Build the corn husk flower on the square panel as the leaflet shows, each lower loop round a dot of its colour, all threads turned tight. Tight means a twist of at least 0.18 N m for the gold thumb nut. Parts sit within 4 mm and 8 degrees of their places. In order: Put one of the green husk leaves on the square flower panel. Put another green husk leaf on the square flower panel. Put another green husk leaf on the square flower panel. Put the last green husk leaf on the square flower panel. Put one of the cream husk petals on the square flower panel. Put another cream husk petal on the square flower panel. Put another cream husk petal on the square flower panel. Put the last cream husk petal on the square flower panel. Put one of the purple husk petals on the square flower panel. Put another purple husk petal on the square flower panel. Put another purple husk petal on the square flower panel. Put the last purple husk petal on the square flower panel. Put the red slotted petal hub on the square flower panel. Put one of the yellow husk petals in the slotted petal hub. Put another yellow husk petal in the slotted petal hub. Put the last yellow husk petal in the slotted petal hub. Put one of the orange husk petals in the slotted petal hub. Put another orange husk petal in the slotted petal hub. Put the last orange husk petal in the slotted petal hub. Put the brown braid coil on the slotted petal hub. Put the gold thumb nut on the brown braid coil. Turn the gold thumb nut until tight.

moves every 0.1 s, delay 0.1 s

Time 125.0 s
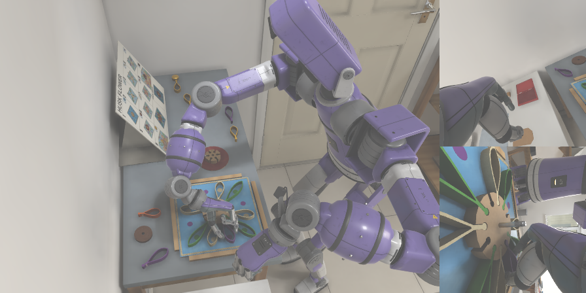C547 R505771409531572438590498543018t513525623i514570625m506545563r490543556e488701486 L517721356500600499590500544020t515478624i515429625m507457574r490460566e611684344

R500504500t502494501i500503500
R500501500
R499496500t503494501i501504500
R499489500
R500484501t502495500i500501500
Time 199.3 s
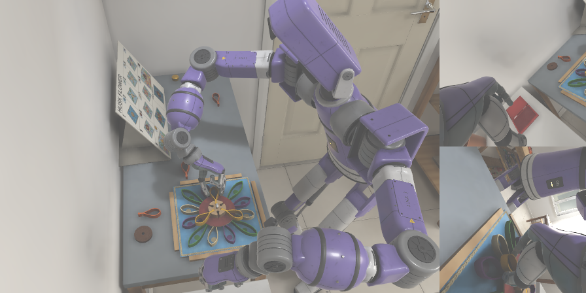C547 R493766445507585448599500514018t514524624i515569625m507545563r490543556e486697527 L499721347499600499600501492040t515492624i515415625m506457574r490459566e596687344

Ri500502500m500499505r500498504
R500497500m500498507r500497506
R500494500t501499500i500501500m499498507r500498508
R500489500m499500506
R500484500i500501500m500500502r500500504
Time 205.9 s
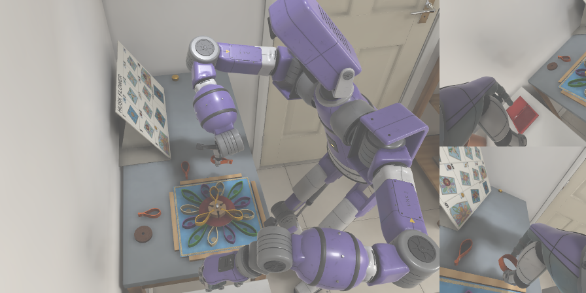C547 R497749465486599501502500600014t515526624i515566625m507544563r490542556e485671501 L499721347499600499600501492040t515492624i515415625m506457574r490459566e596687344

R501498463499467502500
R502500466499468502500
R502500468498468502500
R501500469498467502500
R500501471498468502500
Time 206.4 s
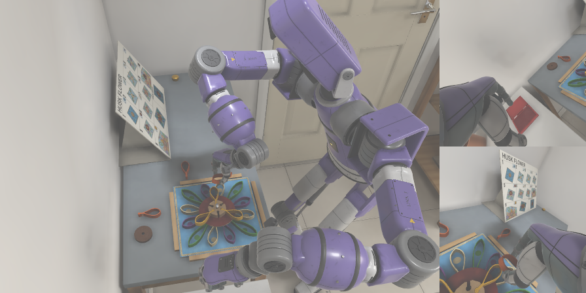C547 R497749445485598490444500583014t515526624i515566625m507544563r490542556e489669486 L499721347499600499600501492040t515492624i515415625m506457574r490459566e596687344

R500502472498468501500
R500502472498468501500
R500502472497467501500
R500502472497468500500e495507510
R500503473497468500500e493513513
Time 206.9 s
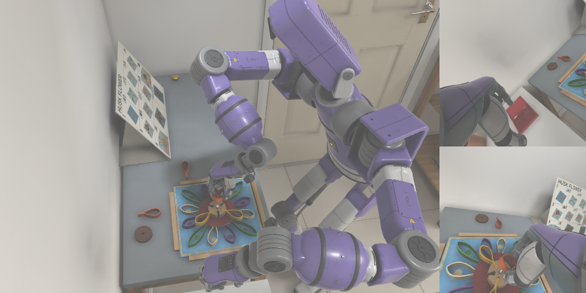C547 R498750429492598480406499535014t515526624i515566625m507544563r490542556e490667484 L499721347499600499600501492040t515492624i515415625m506457574r490459566e596687344

R499506472497469500500e493511513
R499512476497475500500e495509508
R499519483498484500500
R499517490499492500500
R499508496
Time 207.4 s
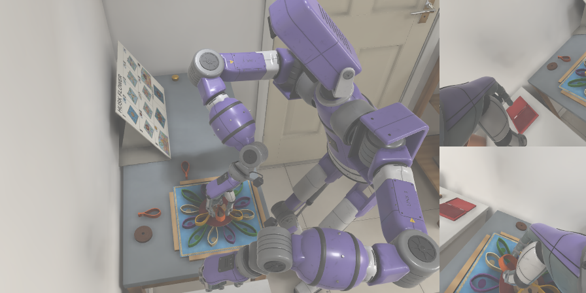C547 R498755415503597476401499487014t515527624i515566625m507544563r490542556e488673487 L499721347499600499600501492040t515492624i515415625m506457574r490459566e596686344

hold
R500500501499500500500
hold
hold
R500502499500500500500
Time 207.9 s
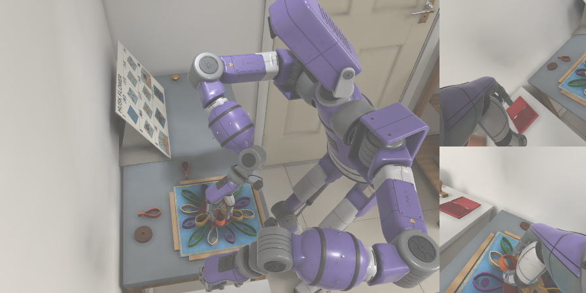C547 R498757414503597475401499484014t515526624i515566625m507544563r490542556e487675487 L499721347499600499600501492040t515492624i515415625m506457574r490459566e596686344

R501505499501499501500
R501507499501498501500
R500506499
R500504500
R500503502501500501500
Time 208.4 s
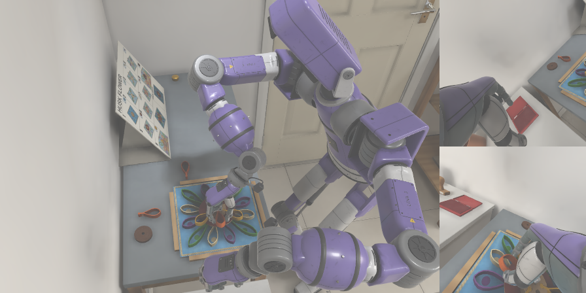C547 R498759414503597476402498482014t515526624i515566625m507544563r490542556e488676486 L499721347499600499600501492040t515492624i515415625m506457574r490459566e596686344

R500504501504500501500
R500505497509500501500e503509489
R500507496512500502500t499508499m500501499r500501499e503515487
R501508496512500503500e504517485
R501508497510500502500e504514487
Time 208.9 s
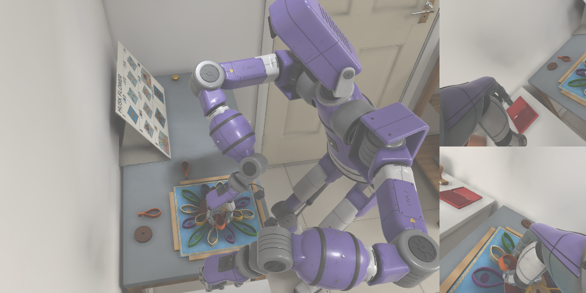C547 R498762414501599487402498482014t515526624i515566625m507545563r490543556e489680482 L499721347499600499600501492040t515492624i515415625m506457574r490459566e596686344

R501508498507500501500
R499507499504501501500
R499507499
hold
R500502500500501500500
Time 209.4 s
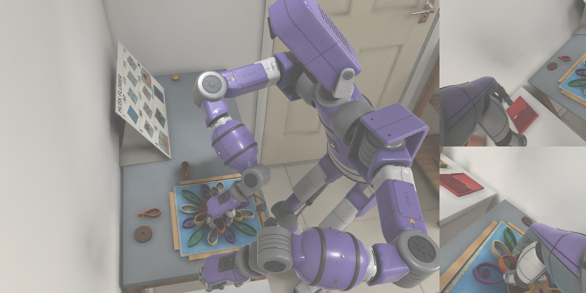C547 R498766413498600499402498483014t514526624i515566625m507545563r490543556e490684477 L499721347499600499600501492040t515492624i515415625m506457574r490459566e596687344

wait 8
Rt501508498
hold
hold
hold
hold
hold
hold
R499499501497501500500
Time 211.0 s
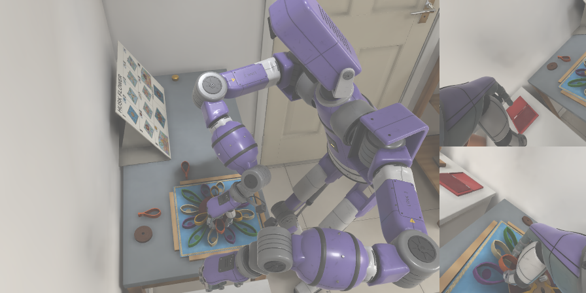C547 R498766413498600499401498484014t515527624i515566625m507545563r490543556e490685476 L499721347499600499600501492040t515492624i515415625m506457574r490459566e596687344

R499498501493502500500
R499498501492503500500
R499498501493502500500
R500500500495500499500
R501502500498498499500
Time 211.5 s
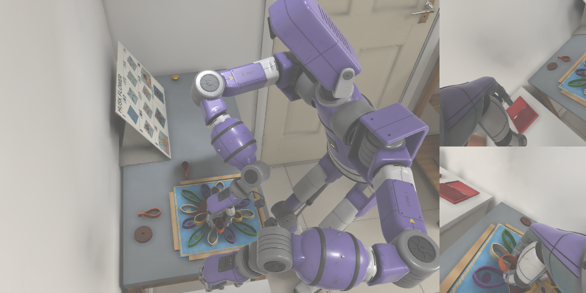C547 R498765413498599488401497487014t515527624i515566625m507545563r490543556e489685480 L499721347499600499600501492040t515492624i515415625m506457574r490459566e596687344

R502501501499498500500
R501500500
hold
hold
R500500500
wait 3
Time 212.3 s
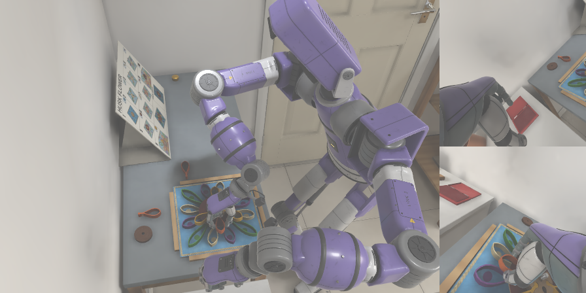C547 R498766413499599486401497485014t515527624i515566625m507545563r490543556e488686481 L499721347499600499600501492040t515492624i515415625m506457574r490459566e596687344

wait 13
Rt502508498
hold
hold
hold
Rt501505499i501496499
Rt500501500i500499500
Rt500499500i500501500
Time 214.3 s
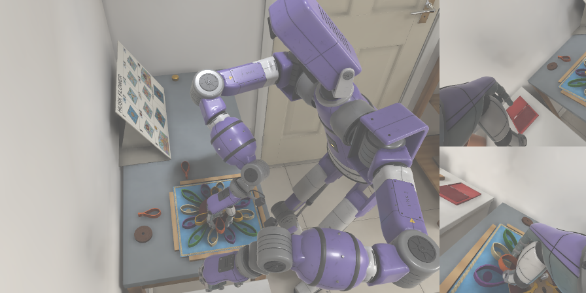C547 R498766413499599486401497485014t516527624i515566625m507545563r490543556e488686481 L499721347499600499600501492040t515492624i515415625m506457574r490459566e596687344

Rt500498500i500501500
Rt500498500i500502500
Rt500497500i500503500
hold
Ri500503500m500499505r500498504
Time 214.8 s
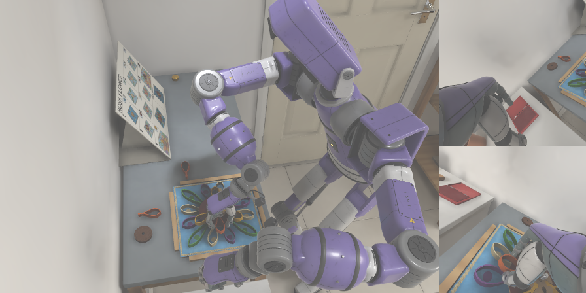C547 R498766413499599486401497485019t515523624i515570626m507545563r490543556e488686481 L499721347499600499600501492040t515492624i515415625m506457574r490459566e596687344

Rm500499506r500499505
Rm500500506r500499505
R500498500m500500506r500499506
R500495500m500499505
R500490500r500499504
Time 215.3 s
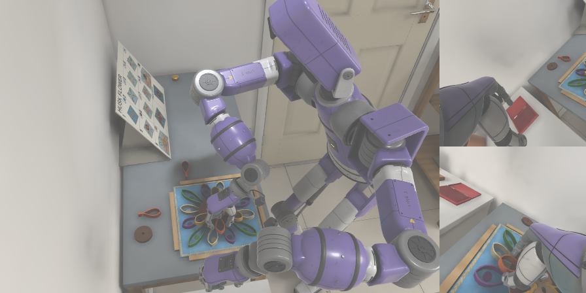C547 R498765413499599486401497485021t515522624i515572626m507544571r490541563e488685481 L499721347499600499600501492040t515492624i515415625m506457574r490459566e596687344

R500485500
R497483501500502500500t499499500i500501500m500500502
R492484503499506500500
R484488505497513499500t500499500
R474494508494522499500r500500501
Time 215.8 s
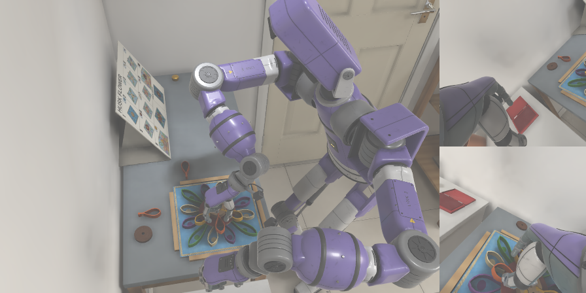C547 R496757414498599485400497492022t515521624i515573626m507543574r490541565e488681483 L499721347499600499600501492040t515492624i515415625m506457574r490459566e596687344

R468500510492528500500
R465501511491531502500
R464502511491532502500
R464503511492531503500
R465504511493531504500
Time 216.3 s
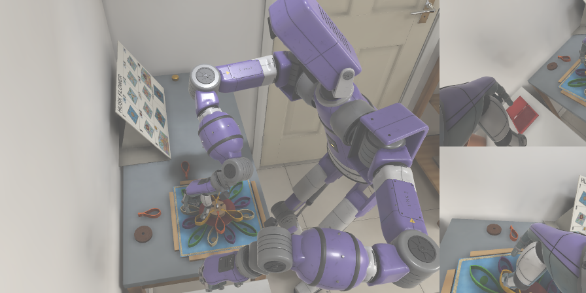C547 R477757419486595474411499545022t515521624i515573626m507543574r490541566e486685487 L499721347499600499600501492040t515492624i515415625m506457574r490459566e596687344

R465504511493532506500
R466505510494531506500
R466506509494531507500
R466507508495530508500
R466507509496530508500
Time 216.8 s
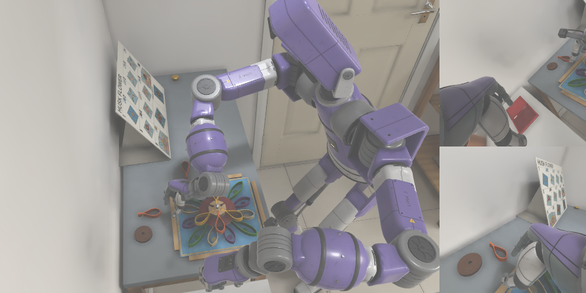C547 R457759425461589478451500587022t515521624i515573626m507543574r490541566e488693483 L499721347499600499600501492040t515492624i515415625m506457574r490459566e596687344

R470508508497527507500
R478510505498520506500
R486509503499512504500
R493504501500505502500
hold
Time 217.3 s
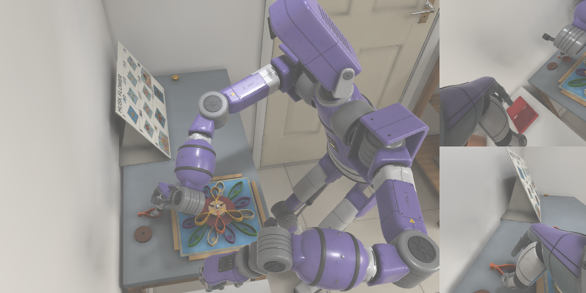C547 R444763429447584493486500599022t515521624i515573626m507543574r490541566e493700473 L499721347499600499600501492040t515492624i515415625m506457574r490459566e596687344

R500500500
hold
R500504500
R500513501
R500519501t500505500i500494500
R500520500
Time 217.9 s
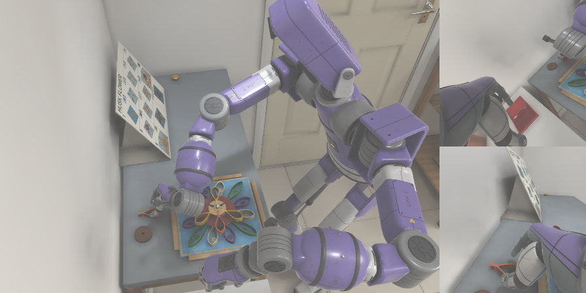C547 R444766429446584493487500599022t515521624i515573626m507543574r490541566e494702472 L499721347499600499600501492040t515492624i515415625m506457574r490459566e596687344

R500515500i500494500
R500508500t499504500i500494500
Rt499501500i500494500
Rt500503500i501495499m499500499r500500499
Rt500507498i501492497m500500497r500500497
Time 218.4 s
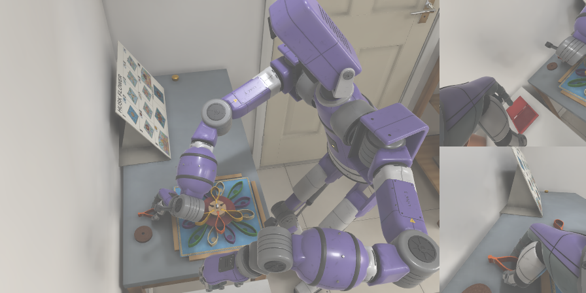C547 R444772429446584493487500599015t515526625i515567626m507543574r490541566e496706471 L499720348499600499600501492040t515492624i515415625m506457574r490459566e596686344

Rt500508498i501492497
Rt500510498i501490498m500500497r500500497
R500495500t500509498m500500497r500500497
R501484500m500500497
R504472501500499500500t501507499i501493498m500500497r500500497
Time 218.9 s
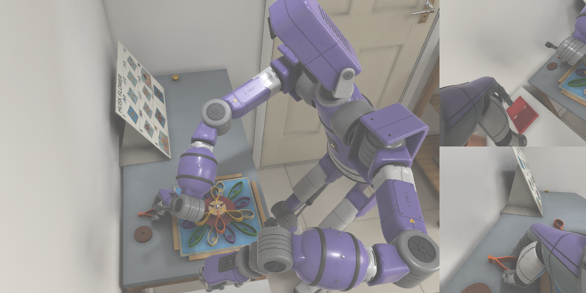C547 R444772429446584493487500599013t515526624i515565626m506543571r490541562e496705471 L499721347499600499600501492040t515492624i515415625m506457574r490459566e596687344

R511465502500497499500t500505499i500495498m500500497r500500497
R523465504501494497500r500501498
R539471507501490495500t501507499e486472523
R551478509502487494500i501493499e490466519
R555482510502486493500t501508498m500501499e496460509
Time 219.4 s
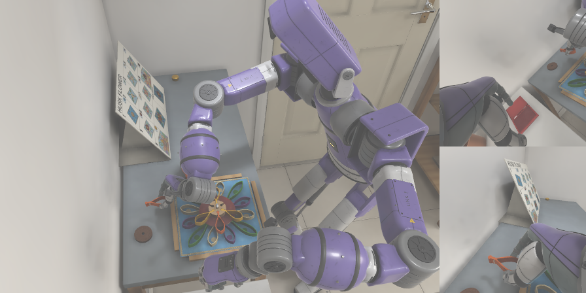C547 R454755430450586488478500597014t515526624i515566625m507544567r490541559e489693480 L499721347499600499600501492040t515492624i515415625m506457574r490459566e596687344

R556485510503487493500t500509498i501491498r500501499e500464504
R557489510504486493500i501490498m500501498e504469497
R557492510504486492500m500501498r500501498e505475495
R558495510504486492500i502490497e506481491
R554501508504486493500t501509498m500500498e510483484 Le502497500
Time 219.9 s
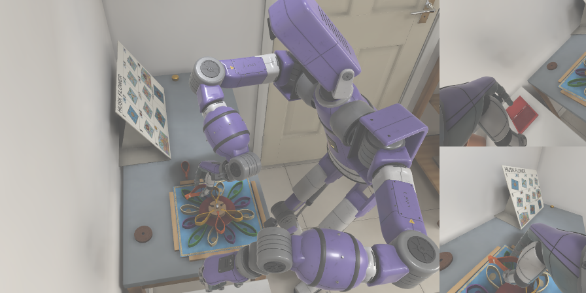C547 R482748435463591481455500589013t515527624i515566626m507545565r490542558e489675482 L499721347500600499600500492040t515492624i515415625m506457574r490459566e596687344

R546513507504488495500e509494481
R532520505503492496500
R519522503502496497500
R508518501t501508498i501492498r500500499
R503509500501499499500t500505499i500495499m500500501r499500500
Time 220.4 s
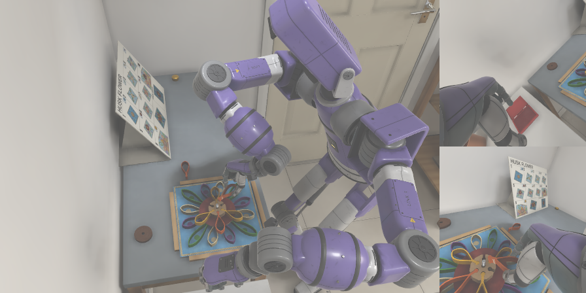C547 R507754439476595480437500578014t515527624i515565625m507545563r490543557e493675474 L499721347499600499600501492040t515492624i515415625m506457574r490459566e596686344

R501502500m500500503r500499502
Rm500499504r500499503
Rt501505499r500499503
R500502500499501500500
R501504499498502500500
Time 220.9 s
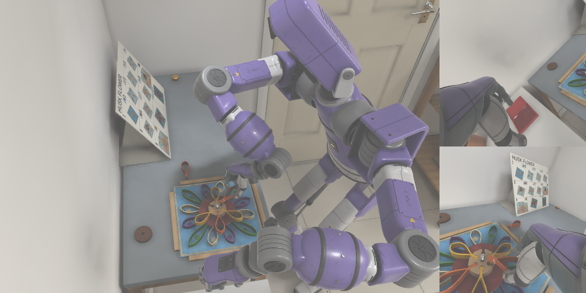C547 R508757439476595481436500577014t515526624i515566626m507544566r490542559e493676473 L499721347499600499600501492040t515492624i515415625m506457574r490459566e596686344

R501506499498502500500
R500506499
R499504499t500505499m500500502r500500501
R499503499499500501500
R500504500498500503500
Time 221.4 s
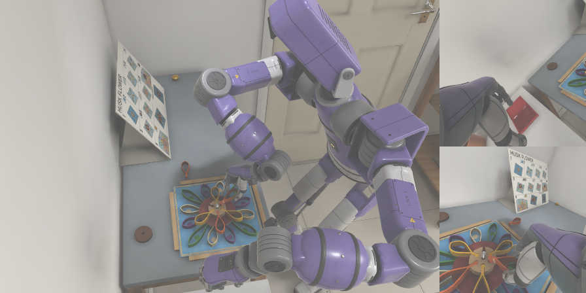C547 R508759438476595479438501579014t516526624i515566626m507544567r490542560e493678473 L499721347499600499600501492040t515492624i515415625m506457574r490459566e596686344

R502506502495500506500
R503508502493500509500
R504509502493500510500
R503509502494500509500
R502509502495500507500e503515494
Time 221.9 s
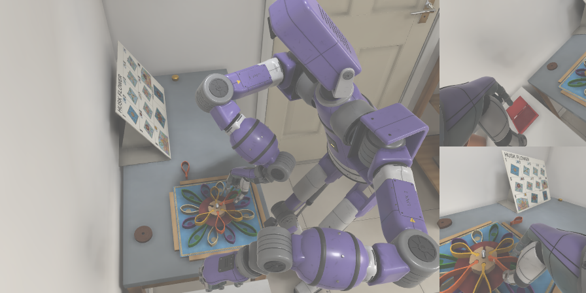C547 R508762438466590472438501579014t516526624i515566626m507544568r490542561e494682469 L499721347499600499600501492040t515492624i515415625m506457574r490459566e596686344

R501508501497499504500e499515500
R499507502499497501500e498513504
R499504502e497507505
R499501501500499500500
hold
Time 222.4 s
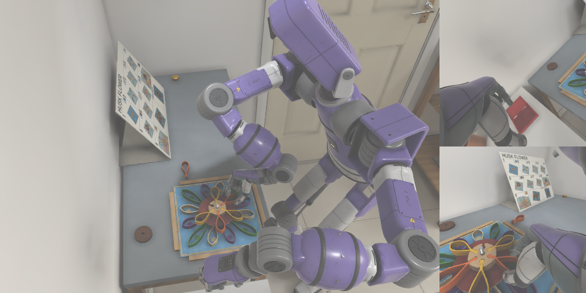C547 R508766439460585466436501577014t516526624i515566626m507544568r490542561e494688469 L499721348499600499600501492040t515492624i515415625m506457574r490459566e596686344

hold
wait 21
Rt500503499i501497499
Rt500501500i500499500
Rt500499500i500501500
Rt500498500i500502500
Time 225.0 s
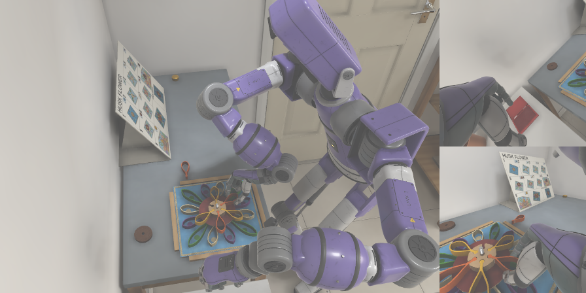C547 R508766439460585466436501577014t515525624i515566625m507544568r490542561e494688469 L499721347499600499600501492040t515492624i515415625m506457574r490459566e596686344

Rt500498500i500502500
Rt500497500i500503500
Rt500497500i500505500m500500501r500500501
Rt500498500i500504500m500500502r500499503
Ri500502500m499500504r500499504
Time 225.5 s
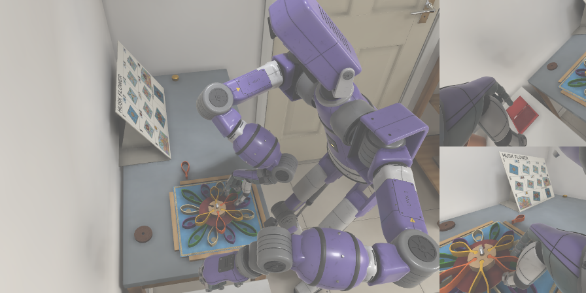C547 R508766439460585466436501577020t515522624i515570626m507544569r490542561e494688469 L499721347499600499600501492040t515492624i515415625m506457574r490459566e596686344

Rm499500504r500499504
R500498500m500500504
R500495500m500500502
R500490500
R500485500
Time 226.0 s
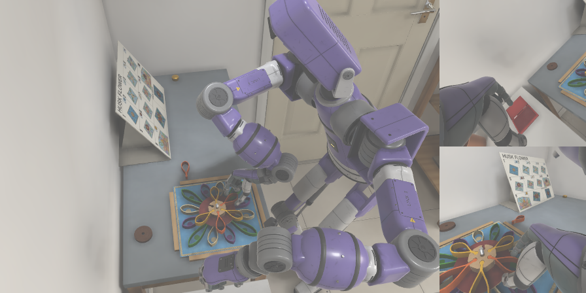C547 R508765439460585466436501577022t515521624i515572626m506543574r490540566e494688469 L499721347499600499600501492040t515492624i515415625m506457574r490459566e596686344

R498483502500499500500i500501500
R493483506501497498500
R482487515504494495500
R469494526508489492500
R459498535512485490500
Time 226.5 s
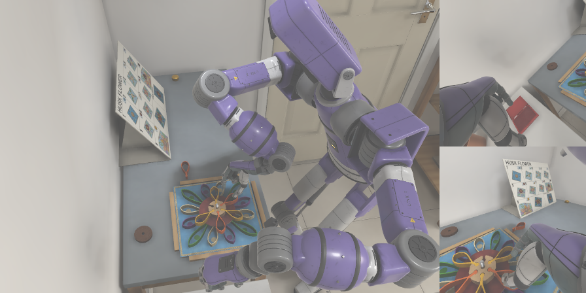C547 R506758441463586465433501574022t515521624i515573626m506543574r490540566e491679477 L499721347499600499600501492040t515492624i515415625m506457574r490459566e596686344

R456500538513481490500
R459501536512478492500e494485576
R464502532512475494500e498502579
R468504527512473495500e504512573
R470506524511472497500e510517566
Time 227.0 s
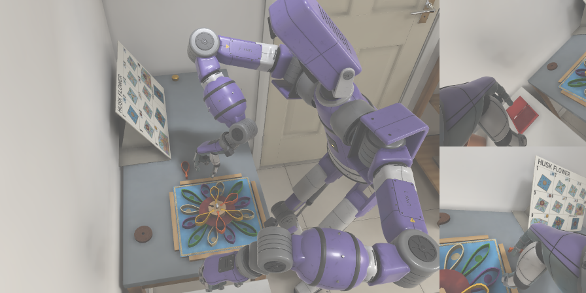C547 R486758460488597477412500548022t515521624i515573626m506543574r490540566e485670516 L499721347499600499600501492040t515492624i515415625m506457574r490459566e596686344

R472506523510472499500e514521561
R474505523510472500500e517521555
R476506521509476500500e517518542 Le500497500
R482510517507483500500e513517527 Le500499500
R487508511505489501500e508511516
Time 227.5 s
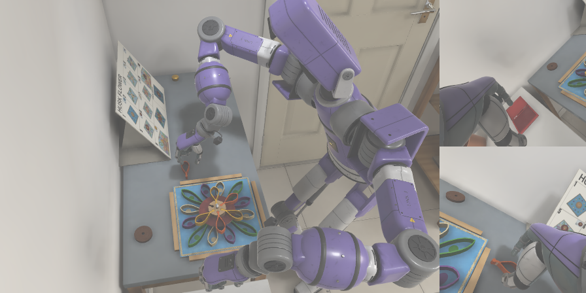C547 R470761475500600496400500495022t515521624i515573626m506543574r490540566e493680546 L499721348499600499600501492040t515492624i515415625m506457574r490459566e596686344

R494505505e503504506
Re501503503
hold
hold
R500499499
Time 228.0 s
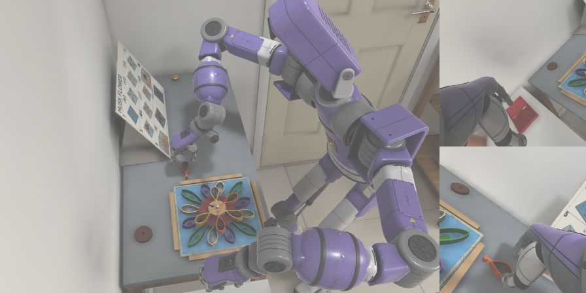C547 R466764478500600500401500485022t515521624i515573626m506543574r490540566e495683551 L499721347499600499600501492040t515492624i515415625m506457574r490459566e596686344

R500501499
R500508500
R500517500t500502500i500497500e499514500
R500520500t500505500i500494500
R500519501
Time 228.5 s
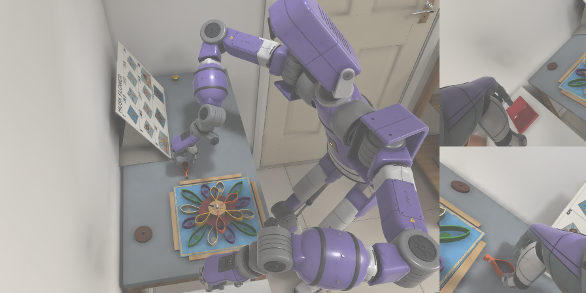C547 R466766478500600500401500485022t515521624i515573626m506543574r490540566e495686550 L499721347499600499600501492040t515492624i515415625m506457574r490459566e596686344

R501511500t500505500i500494500
Rt500504500i500494500
R500500500t499500500i500498500
Rt500504499i500494498m500500499
Rt501509498i501491497m500500497r500500497
